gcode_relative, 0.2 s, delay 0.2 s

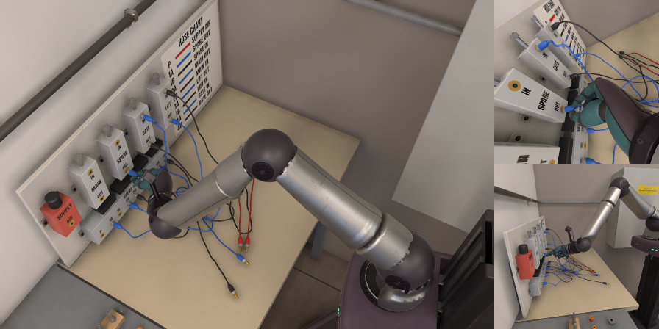R 730 -153 190, 89 -24 -39, -33 -92 -21, 1, tips 15 35 125, 16 59 126, 6 43 74, -10 40 66, -22 39 60. Base. Camera 245 507 1280, 16 -57 -80, -96 -27 0

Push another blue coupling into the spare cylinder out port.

G91 G1 X0.0 Y0.0 Z0.0 A0.0 B0.0 C0.0 S0.5
M100 (thumb) 1.0 5.6 -2.7
M100 (index) 1.6 -8.4 -2.1
M100 (middle) 0.4 -0.6 -2.7
M100 (ring) 0.0 -0.7 -2.2
M100 (little) 0.7 0.0 -2.0
